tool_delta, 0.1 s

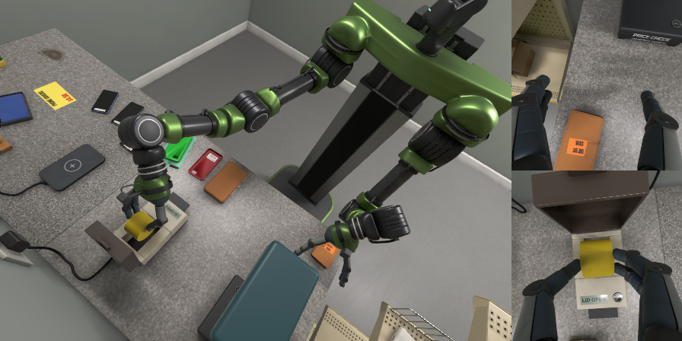R -164 635 207, -28 87 -40, -82 0 58, 41, tips 0 -28 144, 12 29 146, -12 29 146. L 345 692 121, -27 80 -53, -86 4 51, 126, tips 0 75 145, 12 -74 147, -12 -74 147. Camera 774, 18 84 52, 98 -21 0

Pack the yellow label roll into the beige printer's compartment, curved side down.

R499499502498499499485t500518494i500484496m500484496 L500500500
